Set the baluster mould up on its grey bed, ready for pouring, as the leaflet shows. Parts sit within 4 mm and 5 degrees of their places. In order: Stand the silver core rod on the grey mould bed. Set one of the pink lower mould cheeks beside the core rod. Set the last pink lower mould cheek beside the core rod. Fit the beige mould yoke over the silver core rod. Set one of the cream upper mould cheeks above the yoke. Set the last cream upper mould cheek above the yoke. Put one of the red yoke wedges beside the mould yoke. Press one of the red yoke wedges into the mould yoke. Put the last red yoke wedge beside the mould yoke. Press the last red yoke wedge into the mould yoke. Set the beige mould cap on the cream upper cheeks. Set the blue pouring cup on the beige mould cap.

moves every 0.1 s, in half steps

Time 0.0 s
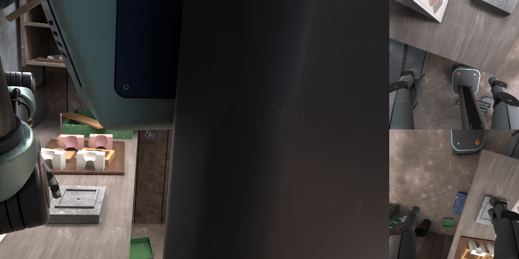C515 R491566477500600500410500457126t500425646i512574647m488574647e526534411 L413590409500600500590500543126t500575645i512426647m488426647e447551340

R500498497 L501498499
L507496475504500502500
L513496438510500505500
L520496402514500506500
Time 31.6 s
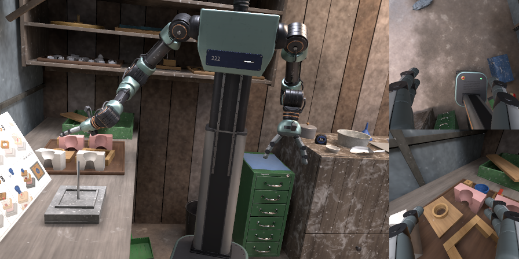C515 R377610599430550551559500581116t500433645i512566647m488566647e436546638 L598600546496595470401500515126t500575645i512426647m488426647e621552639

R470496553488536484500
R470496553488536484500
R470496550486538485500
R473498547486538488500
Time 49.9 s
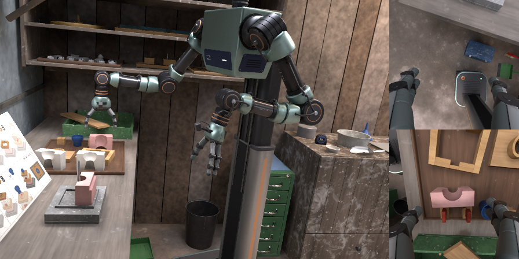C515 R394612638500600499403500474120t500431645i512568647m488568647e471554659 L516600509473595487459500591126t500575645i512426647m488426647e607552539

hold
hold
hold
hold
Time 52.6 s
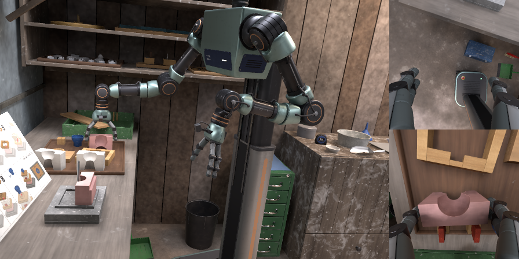C515 R395628638500600500403500475119t500432645i512568647m488568647e471555655 L516600508473595488459500591126t500575645i512426647m488426647e607552540

Rm500495500
Ri500496500m500496500
Rt500497500i500496500m500495500
Ri500495500
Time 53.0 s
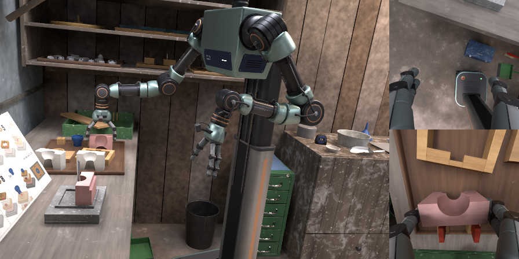C515 R395628638500600500403500475109t500435645i512562647m488561647e471555655 L516600508473595488459500591126t500575645i512426647m488426647e607552540

Rt500504502i500497501m500497501
Rt500517503i500489502m500489502
Rt500528502i500481502m500481502
Rt500529501i500478501m500478501
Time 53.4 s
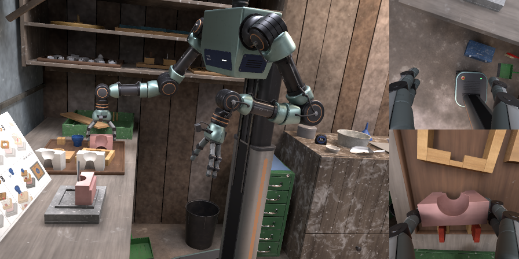C515 R395628638500600500403500475104t500439646i512560647m488560647e471555655 L516600508473595488459500591126t500575645i512426647m488426647e607552540

Rt500529500i500476501m500476501
Ri500475501m500475501
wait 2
R503474500
R501448499
R495426491500492500500
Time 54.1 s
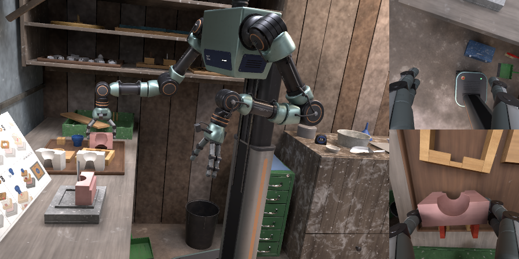C515 R395623638500600500403500475104t500439646i512560647m488560647e472555656 L516600508473595488459500591126t500575645i512426647m488426647e607552540

R494416481500482500500
R490416474500476500500
R485418470500476500500
R487432471500480500500
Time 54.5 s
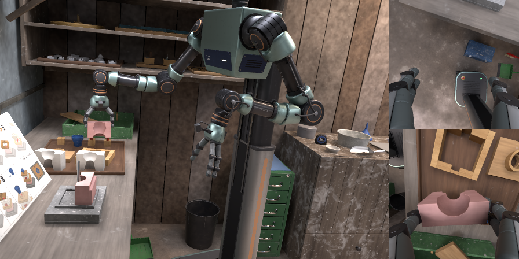C515 R392608633500600500408500461104t500439646i512560647m488560647e469553656 L516600508473595488459500591126t500575645i512426647m488426647e607552540

R491446478500486500500
R498468489500492500500
hold
hold
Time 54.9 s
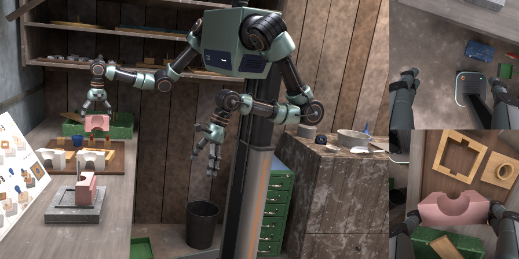C515 R391601630500600500411500455104t500439646i512560647m488560647e466552654 L516600508473595488459500591126t500575645i512426647m488426647e608552540

hold
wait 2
B500500506
B500499517
B501499530
